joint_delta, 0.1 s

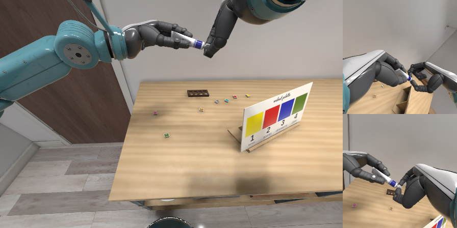R joints 131 33 -73 121 -111 97 -76, 519 -64 1105, 32 30 -90, 94 -23 25, 1, tips 18 35 107, 18 57 108, 6 45 63. L joints 102 46 -68 116 84 -22 93, 528 -11 1121, -21 -97 -13, -97 22 -7, 6, tips 14 -34 125, 24 -55 126, 6 -55 126. Torso joints 150. Base. Head 3 47. Camera 221 4 1200, 68 3 -73, 5 -100 0

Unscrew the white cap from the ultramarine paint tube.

R500499499499500500500499t501515493i504484488m500500500 L566478505472588327668494t501496499i500501500m500501499 B500500500
